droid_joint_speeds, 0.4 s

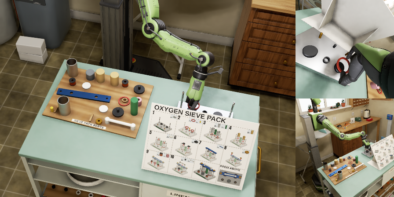R joints 27 42 61 -87 70, 473 -607 70, -9 0 -100, -1 -100 0, 31, tips 15 15 109, 16 78 108, 6 45 63, -10 43 56. Torso joints 778. Base. Camera 557 -1767 1500, -16 61 -78, 95 30 4

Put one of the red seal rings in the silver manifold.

[0.00, 0.00, 0.01, -0.01, 0.00, 0.83, 0.000, 0.000, 0.000, 0.000, 0.000, 0.000, 0.000, 0.000, 0.000, 0.000, 0.000, 0.000, -0.034, 0.000, 0.000, 0.000]
